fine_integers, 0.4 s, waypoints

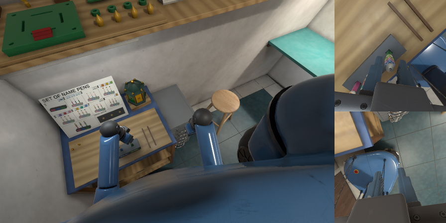R 312 -250 199, 10 0 -100, 0 -100 0, 28. L 417 86 159, 11 -14 -98, -77 -63 0, 28. Base. Camera 92 -24 927, 47 -18 -87, -35 -94 0
31167,-24974,19851,-31375,36,-1542,2766,41707,8580,15944,27595,-13055,2492,2847,0,0,0

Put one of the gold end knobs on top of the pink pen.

31169,-24971,19851,-31375,35,-1542,2766,40736,10007,18354,28275,-11471,2975,2847,-5,10,3
